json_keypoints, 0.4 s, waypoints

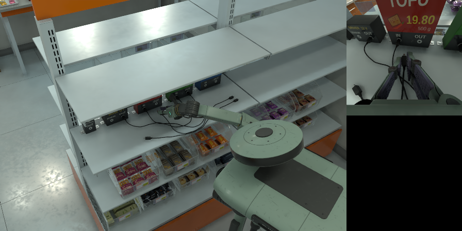R 777 -169 73, 82 -1 -57, -9 -99 -10, 12. Base. Camera -132 809 1251, 48 -57 -67, -76 -65 1
{"arm": {"points": [678.7, -167.4, 141.1, 778.8, -153.3, 74.5, 775.9, -184.7, 71.2]}, "base": [0.0, 0.0, 0.000]}

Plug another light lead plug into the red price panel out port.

{"arm": {"points": [708.4, -195.8, 120.5, 808.5, -202.0, 54.0, 802.7, -220.6, 49.9]}}
